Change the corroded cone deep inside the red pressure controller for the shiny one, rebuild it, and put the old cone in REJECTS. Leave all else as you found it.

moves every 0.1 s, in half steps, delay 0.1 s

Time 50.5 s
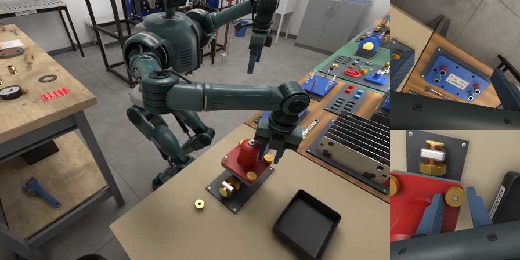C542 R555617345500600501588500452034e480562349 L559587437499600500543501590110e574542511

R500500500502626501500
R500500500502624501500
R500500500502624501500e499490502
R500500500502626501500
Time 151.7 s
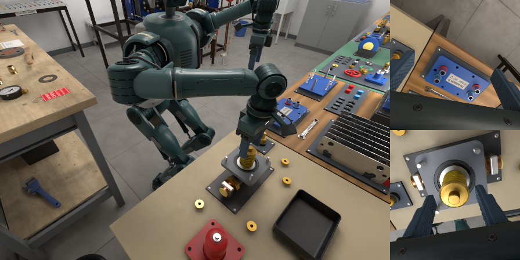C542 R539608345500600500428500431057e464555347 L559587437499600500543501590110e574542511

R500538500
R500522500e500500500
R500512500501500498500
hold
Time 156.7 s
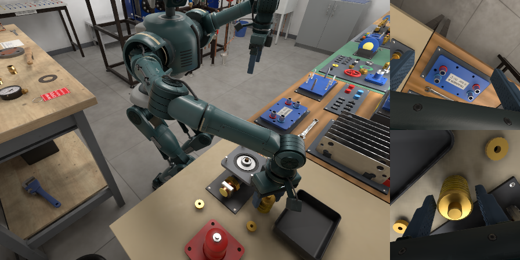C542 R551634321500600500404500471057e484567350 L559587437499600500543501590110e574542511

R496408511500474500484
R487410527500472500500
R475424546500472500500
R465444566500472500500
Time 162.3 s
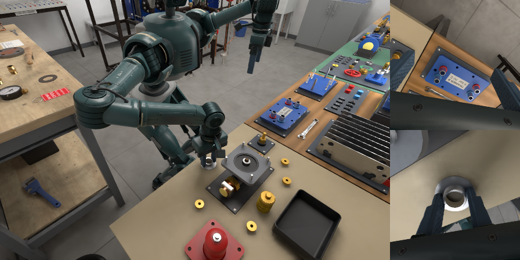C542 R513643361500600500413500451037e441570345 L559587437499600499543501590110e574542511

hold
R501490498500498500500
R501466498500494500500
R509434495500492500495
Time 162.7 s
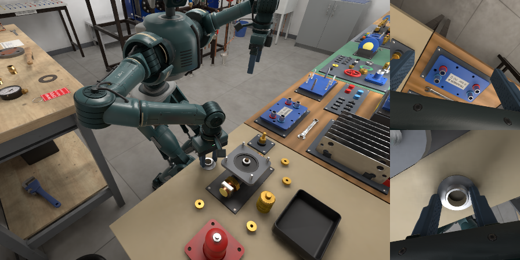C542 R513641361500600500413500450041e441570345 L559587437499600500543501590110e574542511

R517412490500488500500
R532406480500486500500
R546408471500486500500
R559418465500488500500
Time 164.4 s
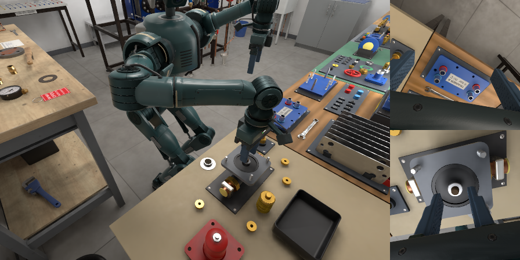C542 R539615345500600500428500430036e464559346 L559587437499600499543501590110e574542511

R500530500
R500522500
R500510500
hold
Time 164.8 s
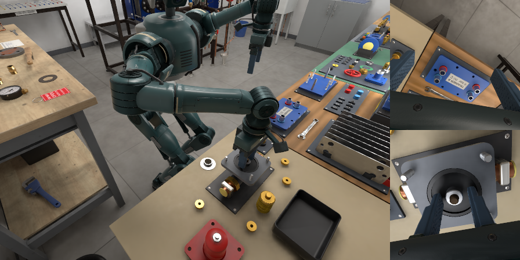C542 R539621345500600500428500430036e464561346 L559587437499600500543501590110e574542511

hold
R500500500502500501464
hold
R500500500500500500500
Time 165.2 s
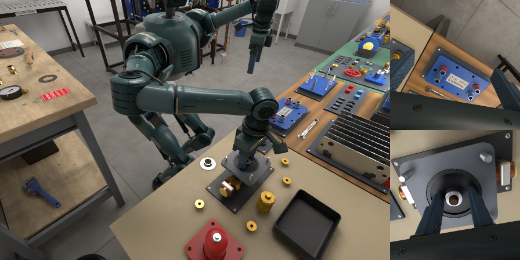C542 R539621345500600501428500430030e464561346 L559587437499600500543501590110e574542511

hold
hold
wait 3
R500480500500504500500
R500458500500510500500
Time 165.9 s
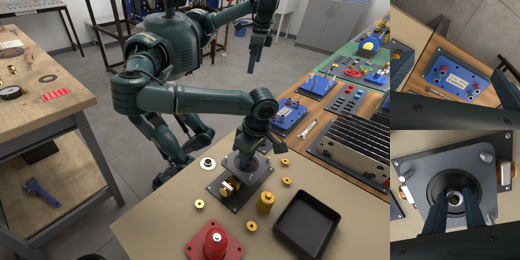C542 R539621345500600500428500430023e464561346 L559587437499600500543501590110e574542511

R501438503500514500500
R498432510500516500500
R488432536500518500500e487472506
R479444565500518500500e485474505
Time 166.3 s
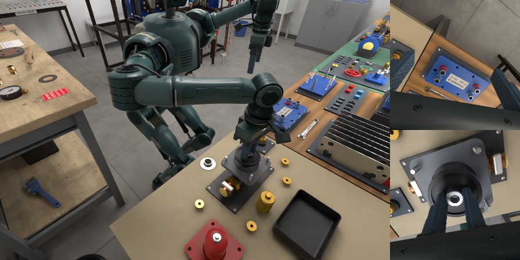C542 R539610346500600500422500437023e464558346 L559587437499600500543501590110e574542511

R471474585502518501500e480484503
R468508591502516501500
R468540586502516501500
R471560579502518501500
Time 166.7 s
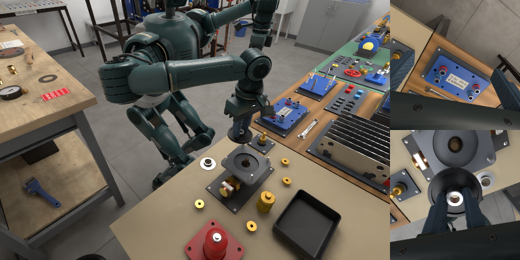C542 R533604361500600500415500447023e460554347 L559587437499600500543501590110e574543511

R478580562502518501500
R485594543502518501500
R492602527502518501500
R496600516502518501500e515524495
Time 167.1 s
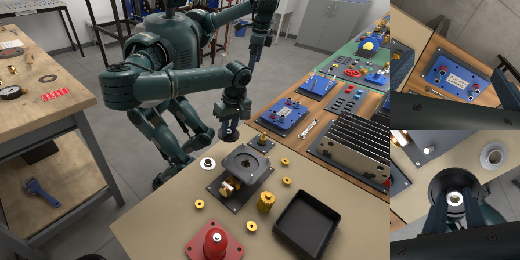C542 R529620374500600500409500459023e460559346 L559587437499600500543501590110e574542511

R497588507500518500500e516518498
R499570502500516500500
R499548502500514500500
R500528500500510500500
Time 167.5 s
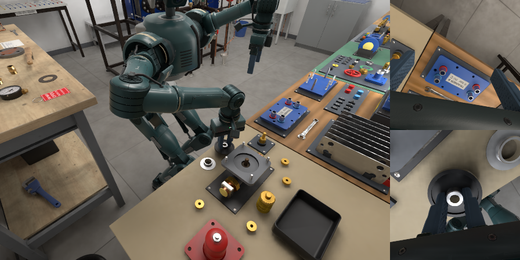C542 R528639376500600500404500471023e463563345 L559587437499600500543501590110e574543511

R498512499
R498504499500502500500
hold
hold
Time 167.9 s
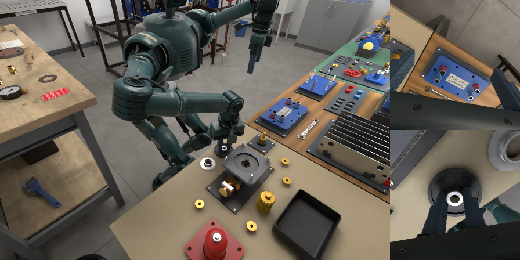C542 R528642376500600500403500475023e464564345 L559587437499600499543501590110e574542511

R500504500500500500510
R500504500500500500508
R501500498
hold
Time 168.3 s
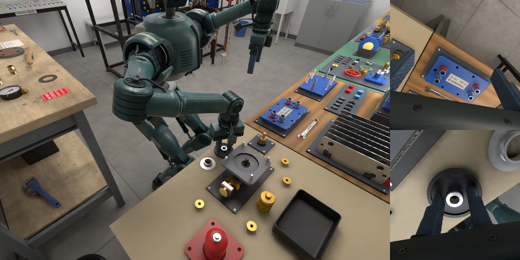C542 R528643376500600500403500476032e464565345 L559587437499600500543501590110e574543511

R500494500500498500500
R500474500500490500500
R501448496500482500495
R504422489500474500500
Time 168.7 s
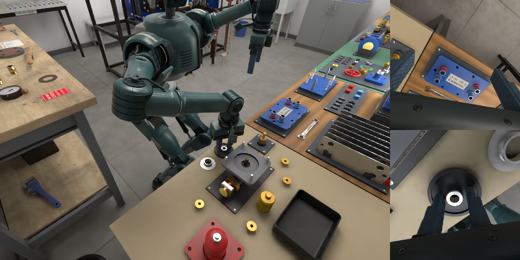C542 R528640376500600500404500473031e463564345 L559587437499600500543501590110e574542511

R509406478498468499500
R514404458498466499500
R519414441500466500500e490476504
R526432424500466500500e499480504
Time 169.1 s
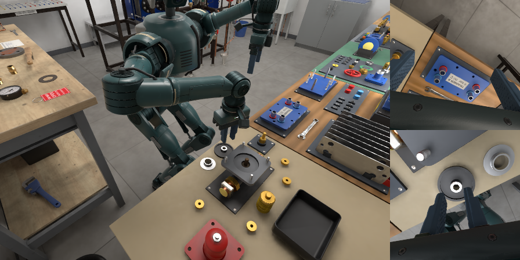C542 R530622372500600500412500453026e460560345 L559587437499600499543501590110e574542511

R532448414498466499500e509486504
R535466406498472499500e518492503
R532482407500478500500
R523510432
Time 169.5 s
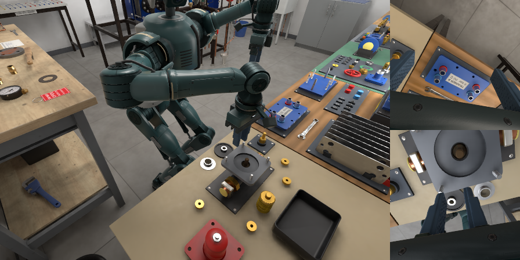C542 R536610355500600500425501434026e461557346 L559587437499600500543501590110e574542511

R514530460498496499500
R506528485
hold
hold
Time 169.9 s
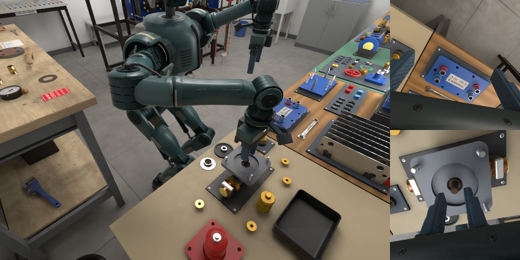C542 R539614345500600501428501430026e464558346 L559587437499600500543501590110e574542511

hold
R500516500
R501530503
R501538503
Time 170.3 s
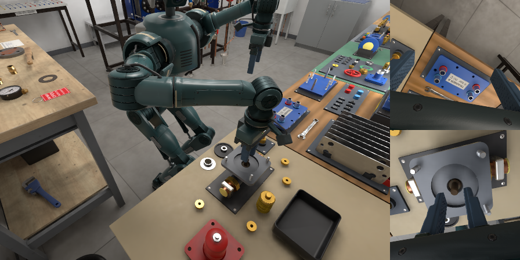C542 R539615345500600500428501430026e464559346 L559587437499600500543501590110e574542511

R500532500
R500522500
R500510500
R500504500
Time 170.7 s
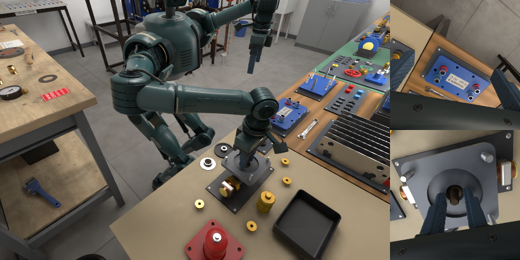C542 R539621345500600500428500430026e464561346 L559587437499600500543501590110e574542511

hold
R500500500500500500474
hold
hold
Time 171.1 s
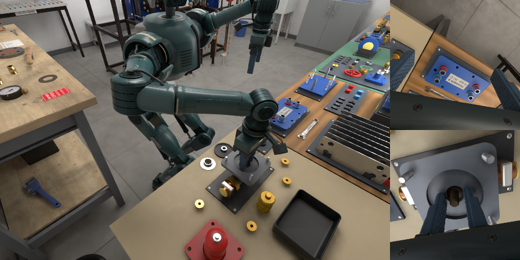C542 R539622345500600500428500430024e464561346 L559587437499600500543501590110e574542511

hold
hold
hold
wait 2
R500480500
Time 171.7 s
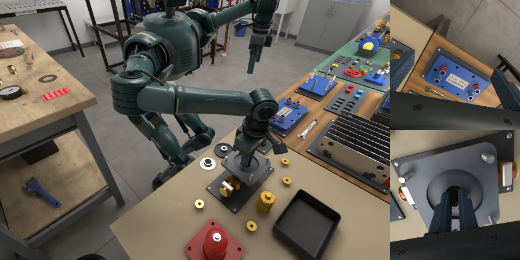C542 R539622345500600500428500430011e464561346 L559587437499600500543501590110e574542511

R501458498497500497500
R503438497495500496500
R507432492494500493500
R525444465493500495500e514476508
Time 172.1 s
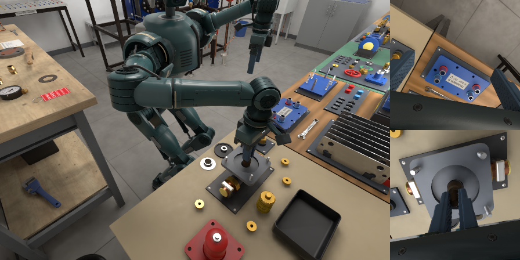C542 R540613345502600498428500430011e463559346 L559587437499600500543501590110e574542511

R543466435493500495500e537480510
R555492416495500496500
R557514411493500495500
R558526409494500493500
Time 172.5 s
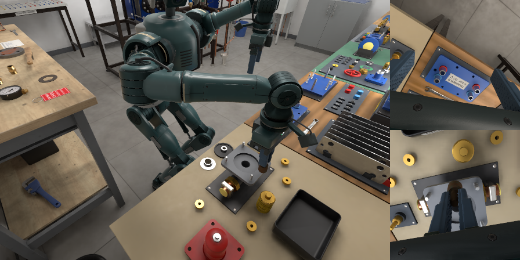C542 R548607331506600495428500430011e470556348 L559587437499600500543501590110e574542511

R559532411492500493500
R555536414491500494500
R551538421491500494500
R540540438493500495500
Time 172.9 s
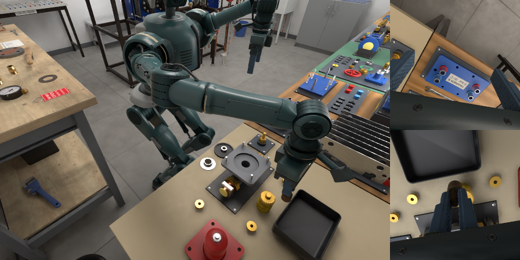C542 R561614312510599490428500430011e490562353 L559587437499600500543501590110e574542511

R527540459495500496500
R513528479
R506512491
R501500498498500499500
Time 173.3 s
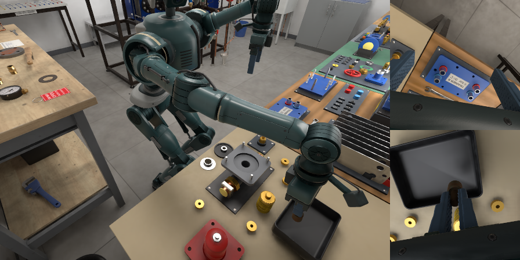C542 R565620306512599488428500430011e497567357 L559587437499600500543501590110e574542511

hold
hold
R500522500
R498546499
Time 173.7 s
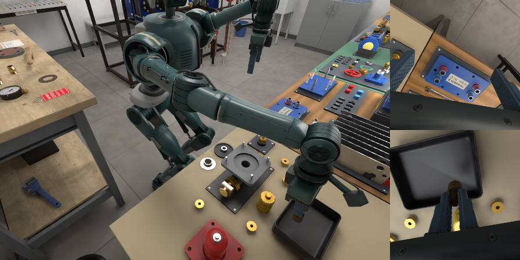C542 R565620306512598488428500430011e497567356 L559587437499600500543501590110e574542511

R498556499
R498552499
R500540500
R502528501
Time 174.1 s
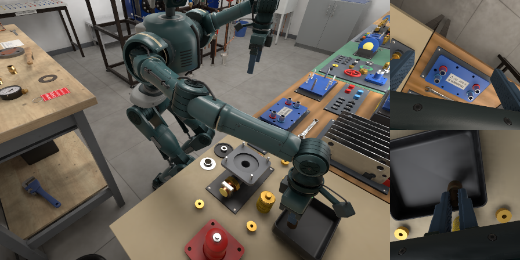C542 R565632306512599488428500430011e497572356 L559587437499600500543501590110e574542511

R502512501
hold
hold
R500508500502500501515
hold
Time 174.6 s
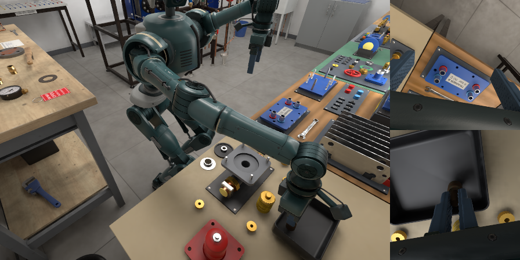C542 R565633306512598487428500430011e497573356 L559587437499600499543501590110e574542511

hold
hold
R499492502
R500472500
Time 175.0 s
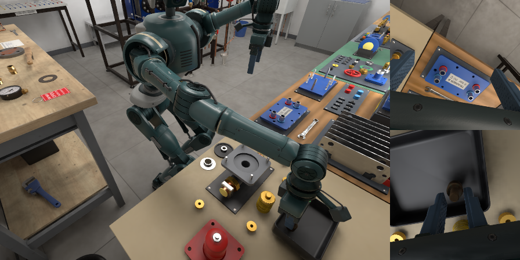C542 R565634306512599488428500430026e498574356 L559587437499600500543501590110e574542511

R500450504
R502434529
R501432556502500501500
R501446584505500504500
